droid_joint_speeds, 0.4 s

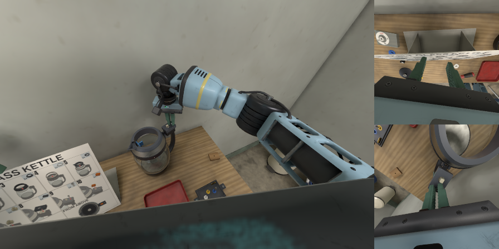R joints 87 3 -75 66 -106 99 74, 511 12 233, 1 -1 -100, 22 97 -1, 8. L joints 86 93 -69 112 94 -98 25, 312 514 301, -1 0 -100, 9 -100 0, 48. Torso joints 516. Base. Camera 95 -10 641, 69 -8 -72, -12 -99 0

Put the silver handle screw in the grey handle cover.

[-0.07, -0.03, 0.14, -0.01, -0.14, 0.07, 2.08, 1.00, 0.00, 0.00, 0.00, 0.00, 0.00, 0.00, 0.00, 0.57, 0.000, 0.000, 0.000, 0.000]
